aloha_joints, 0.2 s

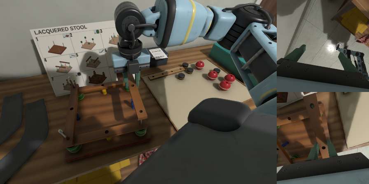R joints 129 53 -90 114 -82 94 86, 468 -244 155, 0 0 -100, -42 -91 0, 27. L joints -17 72 69 118 89 -114 12, 303 548 156, 0 0 -100, 0 -100 0, 110. Torso joints 368. Base. Head -39 47. Camera 190 -50 469, 53 -43 -73, -63 -78 0
[-0.294, 1.256, 1.209, 2.061, 1.547, -1.994, 0.213, 1.00, 2.256, 0.918, -1.573, 1.982, -1.430, 1.644, 1.499, 0.25, 0.368, 0.000, 0.000, 0.000, -0.679, 0.819]

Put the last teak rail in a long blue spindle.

[-0.294, 1.256, 1.209, 2.061, 1.547, -1.994, 0.213, 1.00, 2.209, 0.924, -1.592, 1.995, -1.479, 1.604, 1.502, 0.00, 0.368, 0.000, 0.000, 0.000, -0.678, 0.819]
